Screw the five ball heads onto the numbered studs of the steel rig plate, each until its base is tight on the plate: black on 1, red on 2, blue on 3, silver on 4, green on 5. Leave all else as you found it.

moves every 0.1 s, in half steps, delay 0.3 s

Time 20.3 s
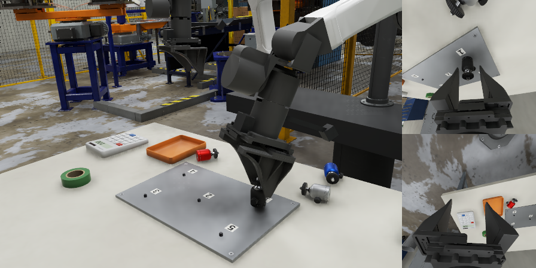C521 R493549507489599495550501414075 L522582389461591483534497406047

L500500497500562500500
L499500504498616499500
L498502503500628497500
L500510503501630496500
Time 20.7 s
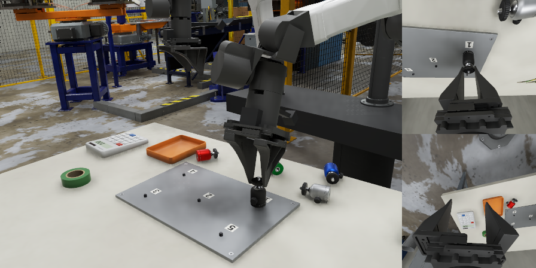C521 R493549507489599495550501414075 L521578388473589463579499439024

L503518502501630493500
L504520501501630493500
L504516501501614496523
L503508500500530500500
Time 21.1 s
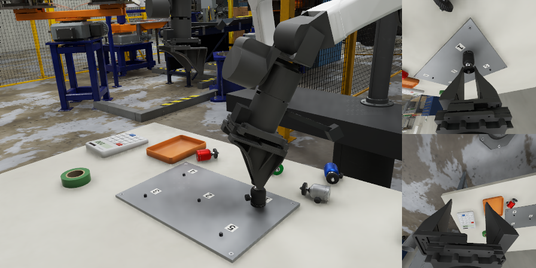C521 R493549507489599495550501414075 L521579389456589495505497400024

L501498498499440502500
L504494495502384501500
L501488498501370506500
L496488505499372507500
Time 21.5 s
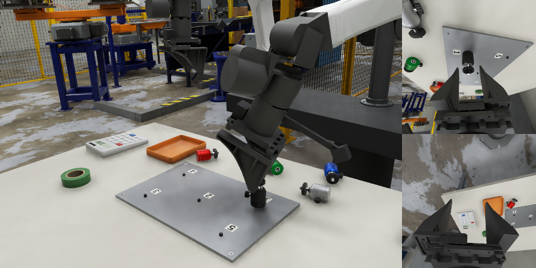C521 R493549507489599495550501414075 L520580390459590514460496409047

L495492506498374506500
L495492506498374506500
L493496502498382506500
L497506500499422502500
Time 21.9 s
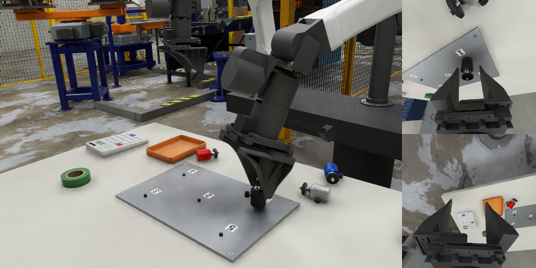C521 R493549507489599495550501414075 L522582389461591482535497406047

L504516501500466497500
hold
hold
L504508501501550496461
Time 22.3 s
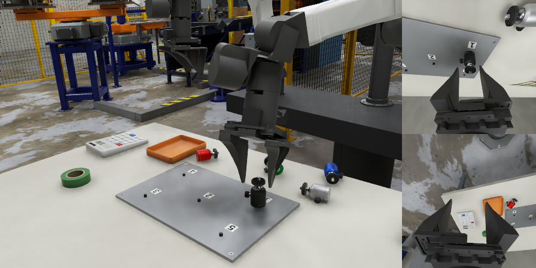C521 R493549507489599495550501414075 L521579389480589459590500457047

L502502497500598497500
L504494501500628497500
L499492502500630500500
L502500501501630498500
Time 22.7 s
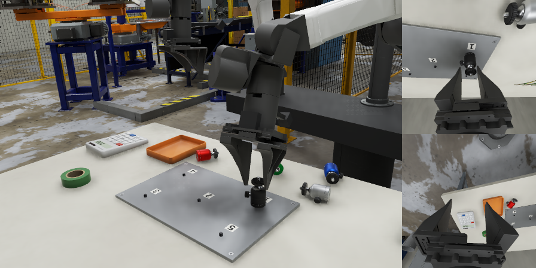C521 R493549507489599495550501414075 L521580389475589463580498441026

L503510502504628495500
L504510501504628495500
L504508501504614495523
L502498501503530500500
